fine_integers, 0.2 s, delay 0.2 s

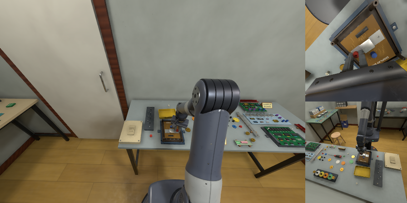R 478 -25 852, 1 0 -100, 39 92 0, 18. Base. Camera 26 155 1505, 77 1 -64, 2 -100 0
47795,-2473,85223,6296,30697,-31,1791,0,0,0

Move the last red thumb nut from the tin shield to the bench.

47784,-2497,86248,4682,30990,-32,1246,-2,-4,1
